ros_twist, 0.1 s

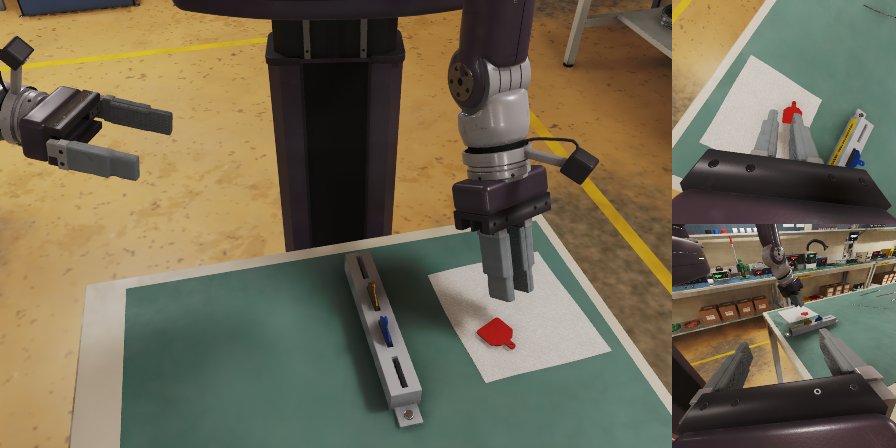R 314 -225 152, 17 97 -17, 98 -15 10, 94. L 455 179 55, 46 15 -88, 54 -83 14, 20. Base. Camera 904 -14 556, -74 1 -67, 2 100 -1

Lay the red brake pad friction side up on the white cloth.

right_twist: {linear: {x: 0.000, y: 0.000, z: 0.000}, angular: {x: 0.00, y: 0.00, z: 0.00}}
right_gripper: {position: 0.094}
left_twist: {linear: {x: 0.030, y: -0.005, z: 0.002}, angular: {x: -0.52, y: 0.50, z: -0.02}}
left_gripper: {position: 0.020}
cmd_vel: {linear: {x: 0.000, y: 0.000}, angular: {z: 0.00}}
